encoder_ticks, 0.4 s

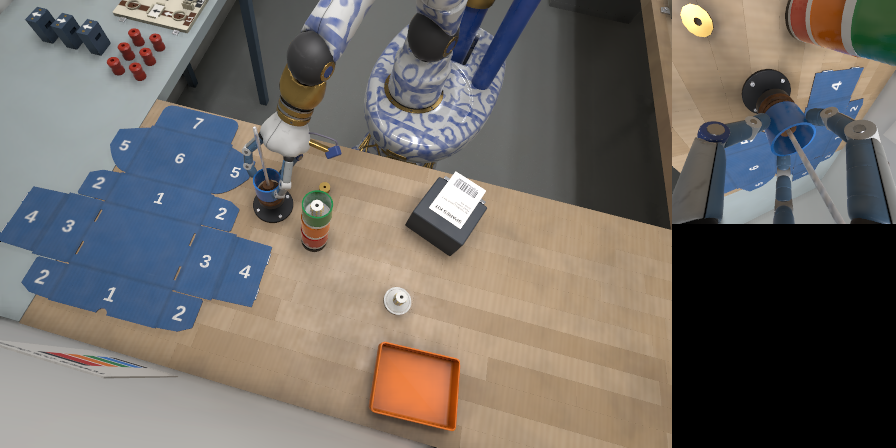R joints 19 10 2 118 -2 26 1, 522 -144 102, 42 -13 -90, 86 -26 44, 51, tips 0 -26 146, 32 18 146, -33 18 146. Torso joints 415. Base. Camera 797 107 718, -37 -14 -92, -46 88 5
2267,2166,2075,3389,2028,2341,2059,51,0,-26,146,32,18,146,-33,18,146,415,0,0,2048

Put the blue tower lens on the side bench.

2268,2099,2075,3293,2039,2503,2049,36,0,-17,143,19,11,143,-19,11,143,415,0,0,2048
